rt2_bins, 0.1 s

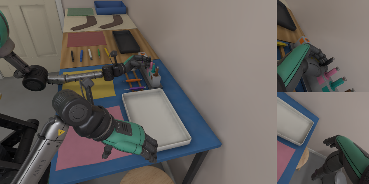R 516 -210 930, 0 0 -100, 100 0 0, 96, tips 15 -12 123, 21 106 124, 4 106 125, -13 107 122, -28 104 102. L 694 331 868, 98 -21 -5, -21 -98 -6, 9, tips 15 -35 125, 24 -59 125, 7 -58 126, -10 -42 58, -21 -41 53. Base. Camera 478 -461 1349, 16 75 -64, 98 -17 5

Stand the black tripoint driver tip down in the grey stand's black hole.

0 128 128 128 128 128 128 0 128 128 128 128 128 128 128 128 128 128 128 128 128 128 128 128 128 128 128 128 128 255 128 130 128 128 126 128 128 126 129 128 128 128 128 128 128 128 128 128
